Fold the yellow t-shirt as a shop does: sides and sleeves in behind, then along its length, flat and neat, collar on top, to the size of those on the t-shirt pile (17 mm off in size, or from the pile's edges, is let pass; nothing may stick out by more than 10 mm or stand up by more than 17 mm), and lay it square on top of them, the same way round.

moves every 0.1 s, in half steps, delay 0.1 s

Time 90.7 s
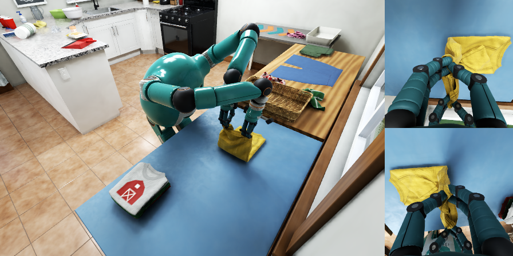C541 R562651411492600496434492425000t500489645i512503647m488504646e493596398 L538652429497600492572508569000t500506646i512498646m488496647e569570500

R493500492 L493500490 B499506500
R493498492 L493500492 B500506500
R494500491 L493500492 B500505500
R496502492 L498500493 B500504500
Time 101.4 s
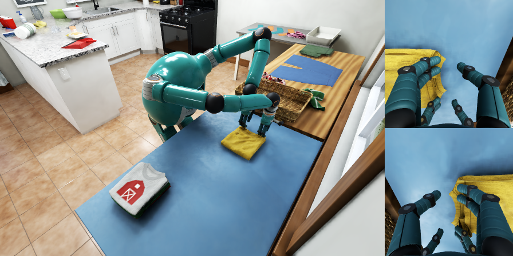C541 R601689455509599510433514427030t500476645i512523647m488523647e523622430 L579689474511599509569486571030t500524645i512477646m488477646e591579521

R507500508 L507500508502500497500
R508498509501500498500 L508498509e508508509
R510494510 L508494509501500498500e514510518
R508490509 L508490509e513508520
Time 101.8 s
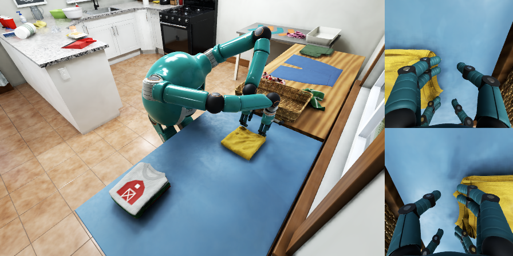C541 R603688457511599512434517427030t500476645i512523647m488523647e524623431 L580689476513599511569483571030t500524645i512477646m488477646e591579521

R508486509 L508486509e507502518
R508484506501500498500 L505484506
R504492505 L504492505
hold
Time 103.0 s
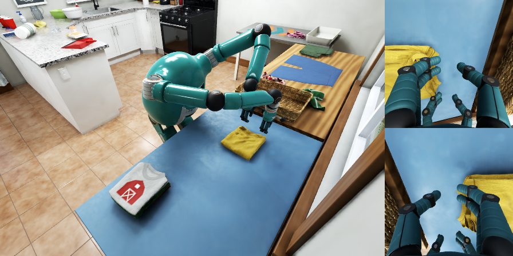C541 R604684457512598513434518427030t500476645i512523647m488523647e524620432 L580680476515598513568480570030t500524645i512477646m488477646e591576525

R493488492 L479494474
R493488490 L473498469503500500500
R493486490 L471500462504500498500
R491488488501498498500 L468502460
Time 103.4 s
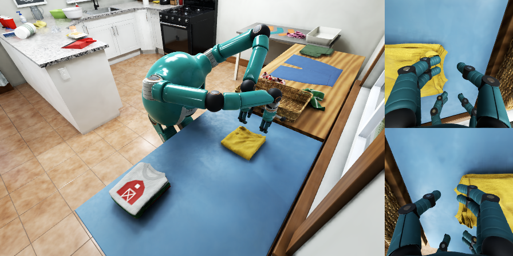C541 R602681456512598514435519426030t500476645i512523647m488523647e523619429 L575679470516598515568478570030t500524645i512477646m488477646e588576519

R490488487 L469502461501500498500
R490490490 L473502467501500498500
R491488488502498501500 L478502470
R490490487503498500500 L483506477
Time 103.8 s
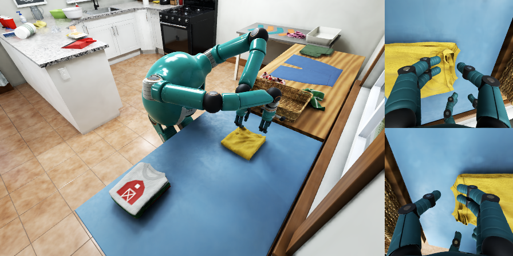C541 R600678453513598515436519426030t500476645i512523647m488523647e521617425 L569679462517597517568476570030t500524645i512477646m488477646e583577509

R488494486 L486512482500500500500
R488496486 L488524486
R488496486502498501500 L491530488
R488498486 L495530494
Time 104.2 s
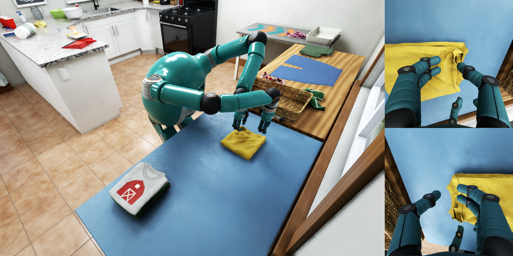C541 R598677450513598516437521425030t500476645i512523647m488523647e518616421 L566683458517597517568476569030t500524645i512477646m488477646e581580504

R488500486 L498524499
R488498486501500498500 L504520505
R488498486 L507516510
R487498485500498500500 L510512513
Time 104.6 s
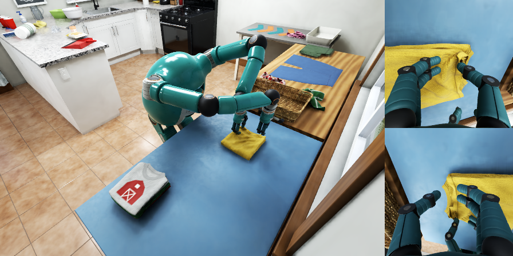C541 R595676446513598517437522425030t500476645i512523647m488523647e515616416 L566688459517597517568476570030t500524645i512477646m488477646e581583502

R487500485 L511510516
R487500485 L509506514
R487500485503500500500 L507502510
R486498482 L507500510
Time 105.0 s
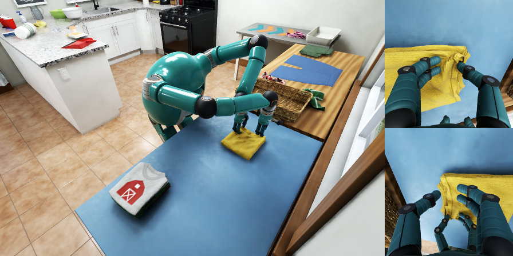C541 R593676444513598517438521425030t500476645i512523647m488523647e513616413 L568690461517597517568476570031t500524645i512477646m488477646e583583503

R485498483e483490482 L506500512
R487498485500498500500 L506500512
R487498485 L507500510e499494504
R485500483 L507500510
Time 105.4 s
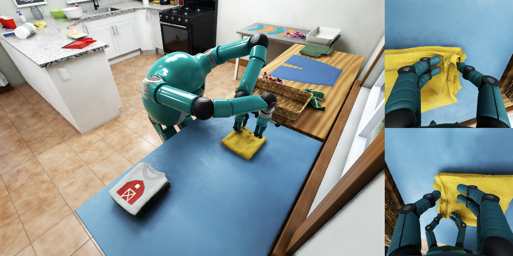C541 R590676440513597518439522424030t500476645i512523647m488523647e510615410 L569690464517597517568476570031t500524645i512477646m488477646e584583505

R487500485 L504500511
R487500485501500498500 L504502511
R487500485 L507502510
R487500485500498500500 L507500510
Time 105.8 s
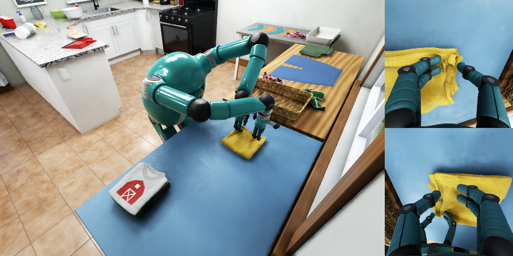C541 R587676437514597519439523424030t500476645i512523647m488523647e507615406 L570690466517597517568476570031t500524645i512477646m488477646e584582506

R487500485 L506500509
R487500485 L504500511
R487500485503500500500 L504502511
R488500486 L506500509
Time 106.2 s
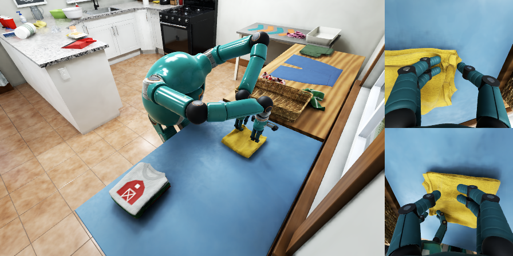C541 R584676433514597519439523424030t500476645i512523647m488523647e504615403 L572690468517597517568476570031t500524645i512477646m488477646e585581508

R488500486 L506500509
R487498487500498500500 L506500509
R487500487 L506502509
R490500487 L507502508
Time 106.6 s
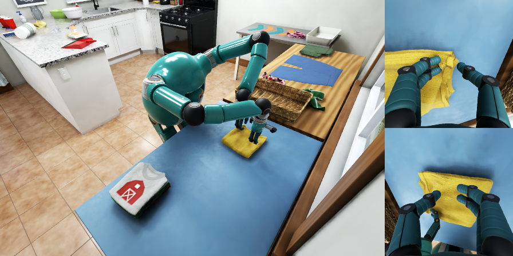C541 R581676430514597520440524424030t500476645i512523647m488523647e500615400 L573690470517597517568476570031t500524645i512477646m488477646e586581510

R491500488 L507502508
R490500490 L504502508
R490500490 L504502508
R495500494
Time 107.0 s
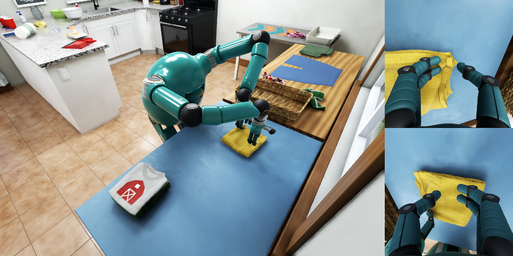C541 R579676428514597520440524424030t500476645i512523647m488523647e498615399 L574690472517597517568476570031t500524645i512477646m488477646e587581511

hold
R500500500
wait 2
L502494501
L502486504
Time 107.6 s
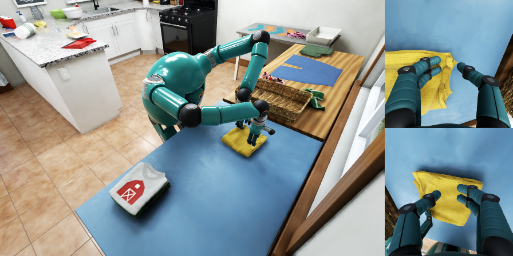C541 R579676427514597520440524424030t500476645i512523647m488523647e498615398 L574690472517597517568476570031t500524645i512477646m488477646e587581512

L500482503
L502480501
L500480500
L498478499
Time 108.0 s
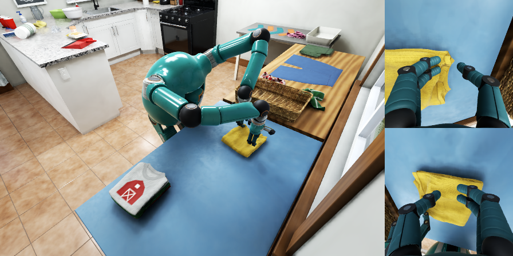C541 R579676427514597520440524424030t500476645i512523647m488523647e498615398 L574686473517597517568476570031t500524645i512477646m488477646e587579514

L500478497
L500478497
L498480496
L498480493
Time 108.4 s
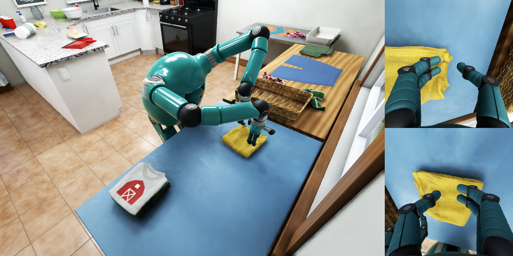C541 R579676427514597520440524424030t500476645i512523647m488523647e498615398 L574682472517597517568476570031t500524645i512477646m488477646e587576516

L498482493
L496486495
L498492496
hold
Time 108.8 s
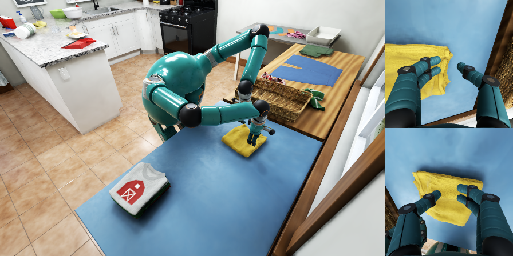C541 R579676427514597520440524424030t500476645i512523647m488523647e498615398 L574678471517597517568476570031t500524645i512477646m488477646e586575516

hold
hold
R497502498t500502499i500498499m500497499 L490500493500502500500t500498500i500501500m500501500
R494506495t500506499i500496499m500495499 L482500484501504498500t500493498i500505499m500506499
R488508493501502498500t500502500i500498500m500498500 L475500476501506498500t500498500i500502500m500502500
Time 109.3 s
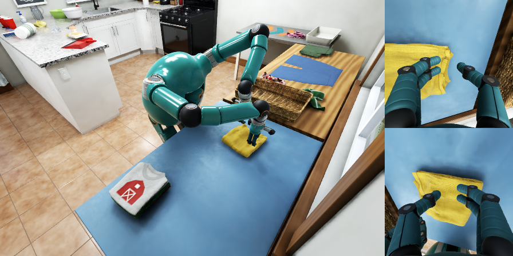C541 R579676427514597520440524424030t500476645i512523646m488523647e498615398 L573678470517597517568476569030t500524645i512477646m488477646e586575516

R488508493t500505499i500496499m500496499 L475500473500508500500t500492498i500507499m500507499
R489506491500502500500t500498501i500501501m500502501 L473500472500508500500t500502502i500499501m500499501
R489506491500502500500m500502500 L469500471500508500500t500503501
R487508490500504500500 L469502468501508498500
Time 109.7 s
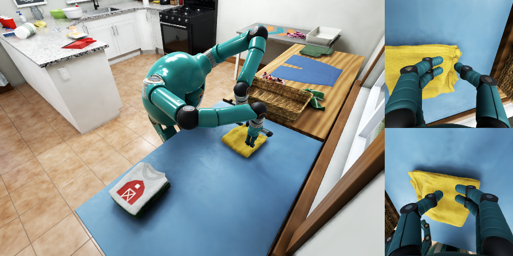C541 R576677426514597520439525424022t500480645i512520646m488519646e495615396 L567678465519597516572475565019t500518644i512481646m488482646e582575510

R486510489m500501500 L467502467501508498500m500498500
R484510491500502500500 L467502467498508499500
R486510492500502500500 L467500467498510499500
R486510492501504498500 L467502467500508500500e470504467
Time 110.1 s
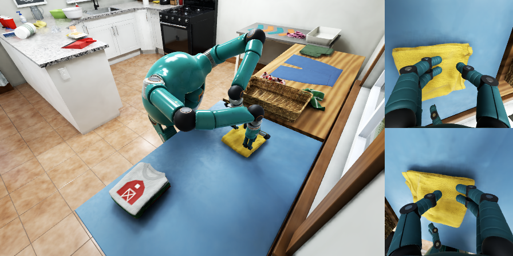C541 R573679423515597520438525426027t500478646i512521647m488521646e492616394 L560679458521597515575474561027t500523645i512479647m488479647e577577502

R486508489 L467504467
R486508489500502500500 L467506467500502500500
R486510492500502500500 L469510468
R488510493500504500500 L470512470
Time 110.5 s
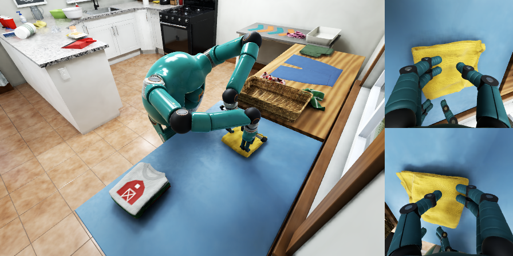C541 R570681421516597520436525427027t500478646i512521647m488521647e488617392 L553679451521597515577474558027t500523645i512479647m488479647e571578495

R487508490 L472514471
R489506491500502500500 L472514474
R489506491 L474514475
R489506494500502500500 L479514479
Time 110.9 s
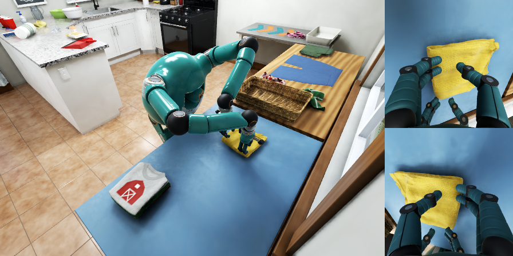C541 R568683419516597520435526429027t500478646i512521647m488521647e486618390 L547682445521597515577474558027t500523645i512479647m488479647e567582489

R491506496 L482512481
R495504496 L490506490
L497502498
hold
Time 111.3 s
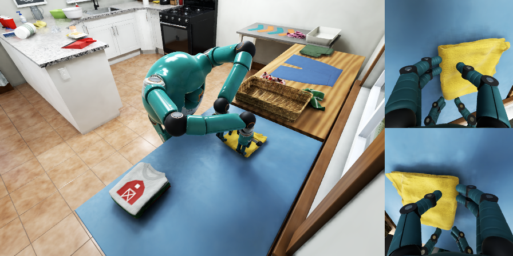C541 R566684418517597519434526429027t500478646i512521647m488521647e484618389 L543685441521597515578474558027t500523645i512479647m488479647e563585486

hold
R497504500 L497504498
R496510499 L492510494
R497516498 L492514494
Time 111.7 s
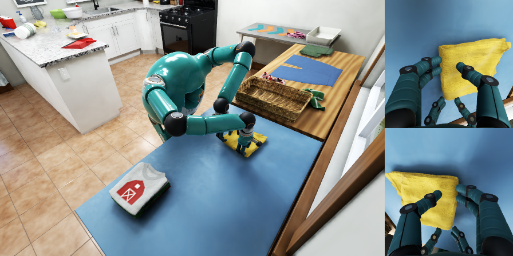C541 R566685418517597519434525429027t500478646i512521647m488521647e484618389 L542685441521597515578474558027t500523645i512479647m488479647e563585485

R497516498 L494516495
R498516499 L497518498
R500516500 L498518499
R500516500 L500516500
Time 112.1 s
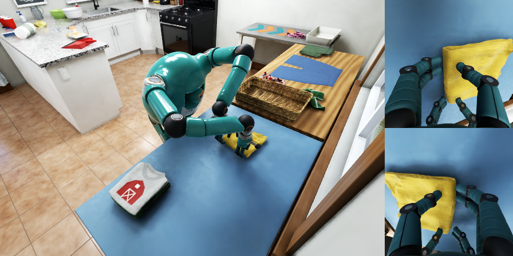C541 R565688418517597519434526429027t500478646i512521647m488521647e483620389 L541689440521597515578474558027t500523645i512479647m488479647e562588483

R500514500 L500514500
L500508500
hold
R500500500
